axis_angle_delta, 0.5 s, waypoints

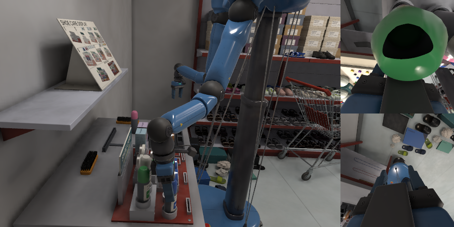R 295 -484 927, 1 0 -100, -79 -62 -1, 59. L 351 627 921, -20 2 -98, -7 -100 0, 52. Base. Camera 381 1239 1421, -2 -94 -35, -100 0 5

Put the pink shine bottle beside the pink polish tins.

right position: 0.0 0.0 0.0
left position: 0.2 -0.5 7.1; rotation: 0.69 -0.68 0.24 1.0
base: 0.0 0.0 0.0
